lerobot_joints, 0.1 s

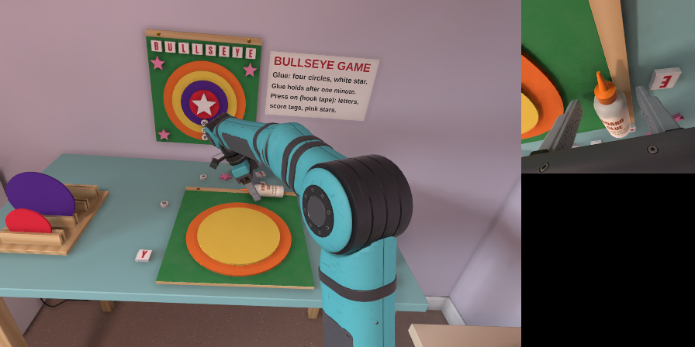R joints -39 16 91 -27 86 119, 669 370 36, 13 -48 -87, 96 26 0, 68. Camera -145 188 600, 84 18 -52, 25 -96 8
{"j1.pos": -39.4, "j2.pos": 16.3, "j3.pos": 91.4, "j4.pos": -26.8, "j5.pos": 85.7, "j6.pos": 119.4, "grip.pos": 62}

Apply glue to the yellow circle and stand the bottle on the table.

{"j1.pos": -39.3, "j2.pos": 16.3, "j3.pos": 91.6, "j4.pos": -26.8, "j5.pos": 85.5, "j6.pos": 119.5, "grip.pos": 62}
